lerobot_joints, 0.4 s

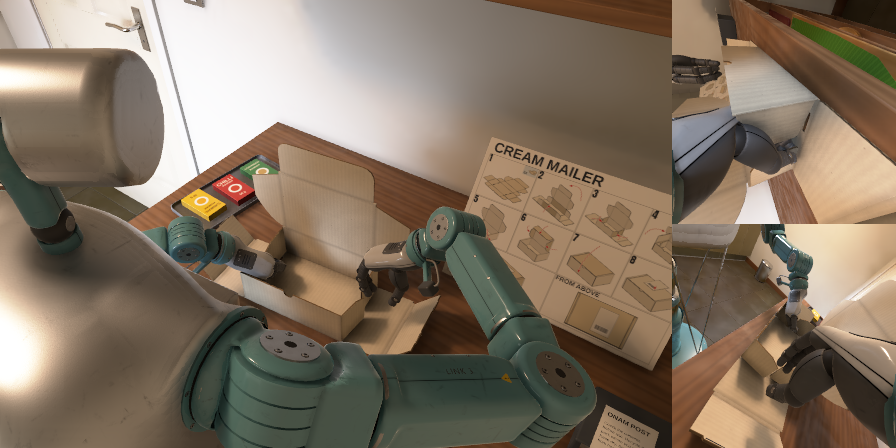R joints 60 48 -65 98 98 -65 -49, 434 -162 108, -4 3 -100, 4 100 3, 30, tips 15 24 124, 21 70 125, 5 68 125. L joints 17 32 -42 112 21 -47 -51, 462 116 20, 70 15 -70, -11 99 11, 0, tips 14 -38 124, 21 -49 125, 6 -50 125. Torso joints 372. Base. Camera -127 -419 847, 63 39 -68, 50 -86 -3
{"right_j1.pos": 60.0, "right_j2.pos": 48.2, "right_j3.pos": -65.3, "right_j4.pos": 97.8, "right_j5.pos": 97.6, "right_j6.pos": -65.1, "right_j7.pos": -49.1, "right_grip.pos": 32, "right_thumb_x.pos": 15.3, "right_thumb_y.pos": 23.6, "right_thumb_z.pos": 124.2, "right_index_x.pos": 21.0, "right_index_y.pos": 70.1, "right_index_z.pos": 124.9, "right_middle_x.pos": 5.3, "right_middle_y.pos": 68.1, "right_middle_z.pos": 125.4, "left_j1.pos": 16.8, "left_j2.pos": 32.2, "left_j3.pos": -42.4, "left_j4.pos": 111.8, "left_j5.pos": 21.5, "left_j6.pos": -46.6, "left_j7.pos": -50.9, "left_grip.pos": 0, "left_thumb_x.pos": 14.2, "left_thumb_y.pos": -37.9, "left_thumb_z.pos": 123.7, "left_index_x.pos": 20.7, "left_index_y.pos": -49.5, "left_index_z.pos": 124.6, "left_middle_x.pos": 6.4, "left_middle_y.pos": -50.4, "left_middle_z.pos": 124.6, "t1.pos": 372.1, "forward.pos": 0.0, "left.pos": 0.0, "turn_left.pos": 0.0}

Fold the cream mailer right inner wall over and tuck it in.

{"right_j1.pos": 53.5, "right_j2.pos": 55.8, "right_j3.pos": -59.7, "right_j4.pos": 92.4, "right_j5.pos": 106.3, "right_j6.pos": -63.9, "right_j7.pos": -64.8, "right_grip.pos": 54, "right_thumb_x.pos": 15.3, "right_thumb_y.pos": 11.1, "right_thumb_z.pos": 124.0, "right_index_x.pos": 21.0, "right_index_y.pos": 81.2, "right_index_z.pos": 125.2, "right_middle_x.pos": 4.2, "right_middle_y.pos": 81.1, "right_middle_z.pos": 125.4, "left_j1.pos": 16.2, "left_j2.pos": 32.0, "left_j3.pos": -42.5, "left_j4.pos": 110.4, "left_j5.pos": 20.3, "left_j6.pos": -45.9, "left_j7.pos": -51.1, "left_grip.pos": 0, "left_thumb_x.pos": 19.6, "left_thumb_y.pos": -70.7, "left_thumb_z.pos": 106.5, "left_index_x.pos": 19.3, "left_index_y.pos": -29.3, "left_index_z.pos": 113.3, "left_middle_x.pos": 5.1, "left_middle_y.pos": -40.3, "left_middle_z.pos": 118.5, "t1.pos": 371.7, "forward.pos": 0.0, "left.pos": 0.1, "turn_left.pos": 0.0}
